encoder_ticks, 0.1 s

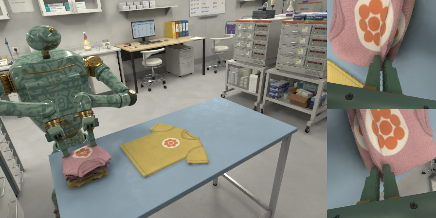R joints 111 24 -113 112 -151 79 172, 558 -61 61, 57 8 -81, 82 -7 57, 8. L joints 69 23 -65 112 70 -116 16, 561 57 62, 57 -9 -82, -82 3 -57, 6. Torso joints 226. Base. Camera 1441 -70 606, -78 45 -43, 53 85 -7
3311,2321,764,3328,325,2950,4007,8,2836,2307,1310,3318,2840,730,2227,6,226,0,0,2048

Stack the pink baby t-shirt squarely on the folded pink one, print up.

3311,2322,763,3332,316,2954,4016,15,2835,2308,1310,3320,2840,729,2229,28,226,0,0,2048
